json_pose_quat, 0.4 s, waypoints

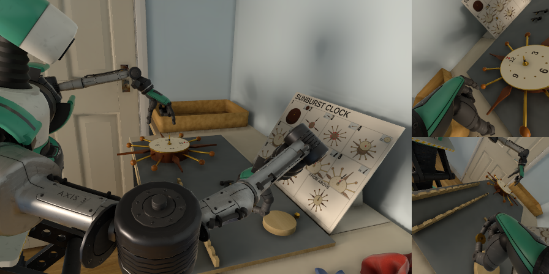R 562 -158 69, 0 -1 -100, -34 94 -1, 10, tips 18 30 106, 18 64 108, 6 45 63, -10 42 56, -22 42 51. L 464 492 96, -1 1 -100, -97 26 1, 62, tips 15 6 124, 15 -99 125, 6 -43 74, -10 -40 66, -22 -39 60. Base. Camera 276 -666 457, 30 89 -34, 95 -31 3
{"right": {"position": [0.562, -0.158, 0.069], "rotation": [0.001, 0.171, -0.985, 0.005], "gripper": 0.010, "thumb": [0.018, 0.030, 0.106], "index": [0.018, 0.064, 0.108], "middle": [0.006, 0.045, 0.063], "ring": [-0.010, 0.042, 0.056], "little": [-0.022, 0.042, 0.051]}, "left": {"position": [0.464, 0.492, 0.096], "rotation": [0.001, 0.609, -0.793, -0.004], "gripper": 0.062, "thumb": [0.015, 0.006, 0.124], "index": [0.015, -0.099, 0.125], "middle": [0.006, -0.043, 0.074], "ring": [-0.010, -0.040, 0.066], "little": [-0.022, -0.039, 0.060]}, "base": [0.000, 0.000, 0.000]}

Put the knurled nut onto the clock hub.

{"right": {"position": [0.537, -0.109, 0.086], "rotation": [0.004, 0.424, -0.906, 0.002], "gripper": 0.000, "thumb": [0.018, 0.036, 0.104], "index": [0.019, 0.057, 0.105], "middle": [0.006, 0.044, 0.063], "ring": [-0.011, 0.043, 0.056], "little": [-0.021, 0.041, 0.051]}, "left": {"position": [0.463, 0.492, 0.096], "thumb": [0.015, 0.005, 0.124], "middle": [0.006, -0.044, 0.075], "little": [-0.021, -0.039, 0.060]}}
